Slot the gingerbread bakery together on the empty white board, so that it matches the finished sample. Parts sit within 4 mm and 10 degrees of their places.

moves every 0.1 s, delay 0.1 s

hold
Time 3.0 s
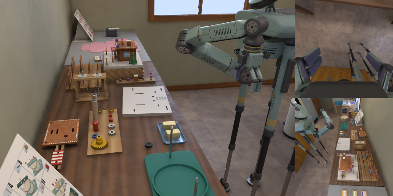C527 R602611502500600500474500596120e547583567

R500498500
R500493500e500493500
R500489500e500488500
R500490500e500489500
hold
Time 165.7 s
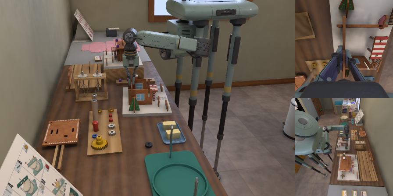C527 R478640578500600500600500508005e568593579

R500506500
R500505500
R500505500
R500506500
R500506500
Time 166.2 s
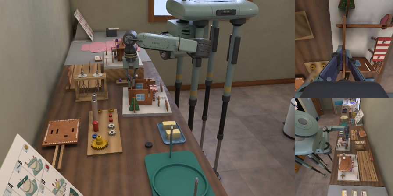C527 R478643578500600500600500508005e568595579

R500506500
R500504500
R500502501
R500501500500500500500
hold
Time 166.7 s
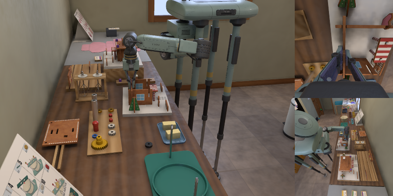C527 R478645578500600499600500509005e568595579

hold
R500501500500500500518
hold
hold
hold
hold
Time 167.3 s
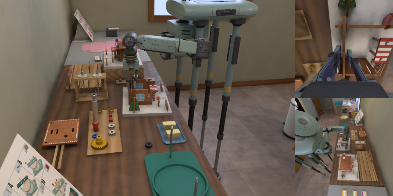C527 R478645578500600499600500509024e568595579

hold
R500492500
R500478500
R497464502
R491455506
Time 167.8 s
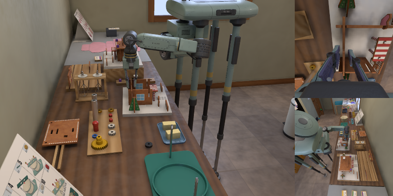C527 R478639578500600499600500509024e567592580

R479458512
R467466519500499499500e463482496
R459477524e453491492
R454483527500499500500e448494493
R453488528500498500500e447497495
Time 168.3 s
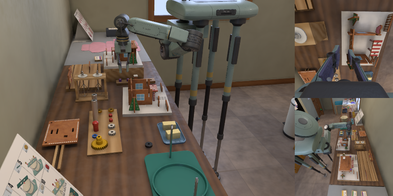C527 R464622586501600499600499509024e547583578

R453491528e447496499
R452494528500499501500e447500501
R452496528500499501500e448499505
R453499528e450497509
R453500528500499501500e451494514
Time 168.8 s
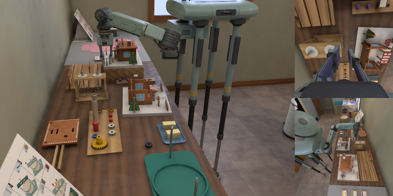C527 R439618601501600500599499512024e520582580

R451501529500498501500e451495517
R452502528e452497519
R451503528500499501500e451499522
R452505528499499501500e453502524
R452507528499498501500
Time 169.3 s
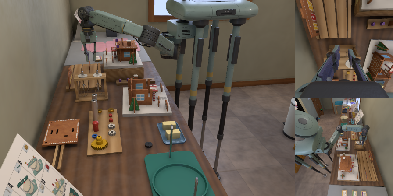C527 R414618615501600500599499514024e494581590

R453509528
R452512527500499501500
R452515527500499501500
R455518525
R460522523500499501500
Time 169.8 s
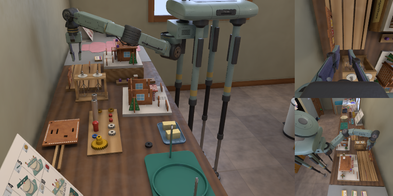C527 R390624630502600500599498517024e471585608

R469526517
R482528509
R492522502
hold
hold
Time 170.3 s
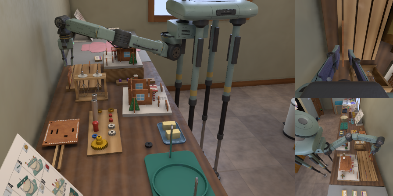C527 R379636636501600500598499517024e464591614

R500500500
hold
R500508499500499501500
R500520499
R500528498500499501500
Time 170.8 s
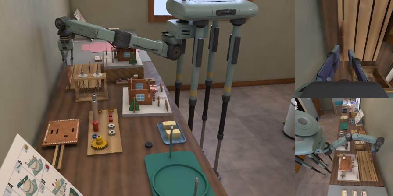C527 R379638636500600499598500518024e464593612

R499528500
R500520500
hold
hold
R500500500
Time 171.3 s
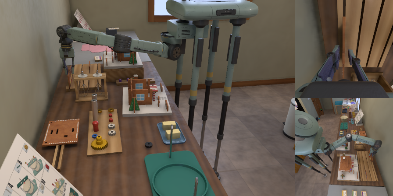C527 R378648635499600499598501519024e465596610

R500500500500500500476
hold
hold
hold
hold
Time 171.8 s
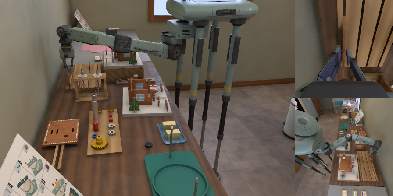C527 R378647635499600499598501519006e465596610

hold
hold
hold
hold
hold
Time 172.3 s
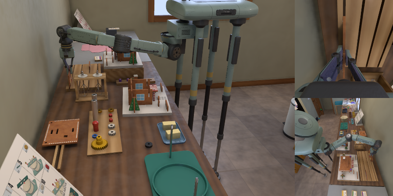C527 R378647635499600499598501519005e465596610

R500484500
R500467499
R500452493
R501448485
R502449474500501500500
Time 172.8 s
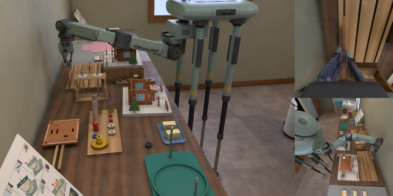C527 R378634634499600500598501519005e465589613

R505453466
R509460459500501500500
R514465456499501500500
R520470455499501500500
R527473455499502500500
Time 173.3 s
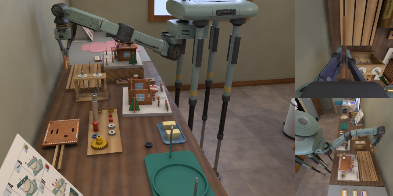C527 R383612615499600500599501517005e470581613

R534478457
R539482461500501499500
R545485465501501499500
R549488469
R552491474500501499500
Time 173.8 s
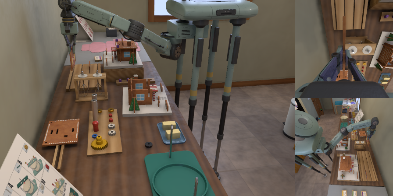C527 R403602594499600499599501514005e489575597

R554493477500501499500
R555495481
R557497483501501499500e554501477
R558499487501502499500e553505480
R557501489e550515479
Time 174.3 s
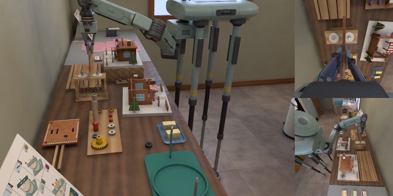C527 R431599584499600499599501512005e518574584

R557502491e546522480
R559503492e548521484
R558505494501501499500
R557506496
R558508497501501499500e558506504
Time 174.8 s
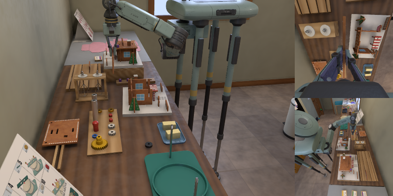C527 R461601580499600499599501511005e544583578

R559511497e560504510
R557513499501501499500e560504515
R556517500e560505519
R550521501e555505522
R543526501e548508522
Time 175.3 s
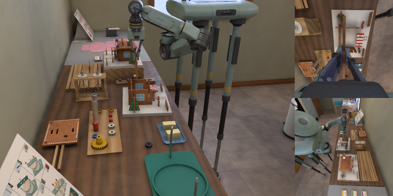C527 R491608579499600499600501509005e576585587

R528529501e535507518
R515528500e521507511
R504516500
R501506500
hold
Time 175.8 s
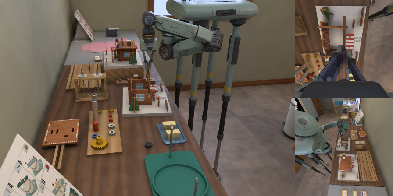C527 R501620580500600500600500509005e586588592

hold
R499508500499501500500
R499516500
R499521501
R500522500
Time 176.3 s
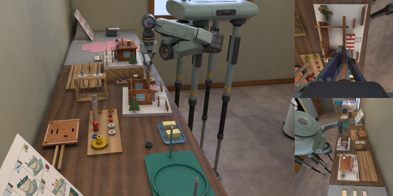C527 R501625580500600499600500509005e586590591

R500522500
R500520500
R500512500
hold
R500500500
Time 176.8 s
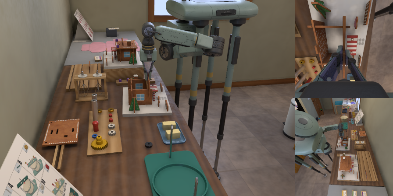C527 R501633580500600499600500509005e588594591

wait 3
R500501500
R500503500
R500505500
R500505500
R500506500
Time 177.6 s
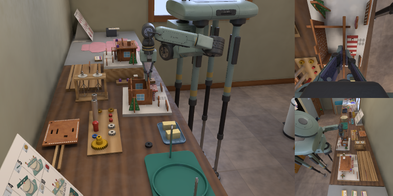C527 R501634580500600499600500509005e588595590

R500506500
R500506500
R500506500
R500506500
R500506500
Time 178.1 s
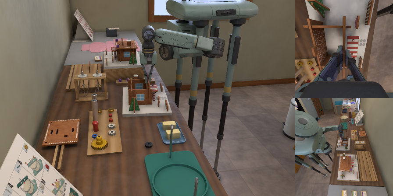C527 R501638580500600499600500509005e588597590

R500505500
R500505501
R500506501
R500506500
R500506499
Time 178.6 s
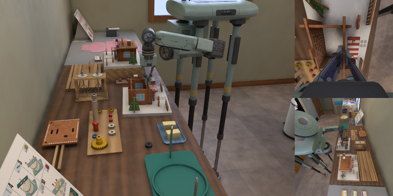C527 R501641580500600499600500509005e589598590

R500505500
R500505500
R500506500
R500506500
R500506500
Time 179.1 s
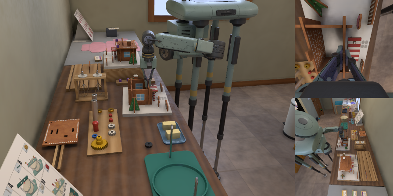C527 R501644580500600499600500509005e589599590

R500504500
hold
hold
R500500500
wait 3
R500500500500500500518
hold
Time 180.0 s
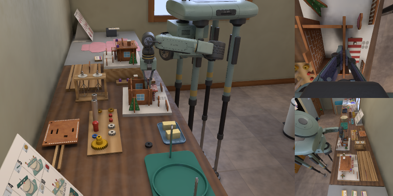C527 R501645580500600499600500509005e589600590

hold
hold
hold
hold
R500495500
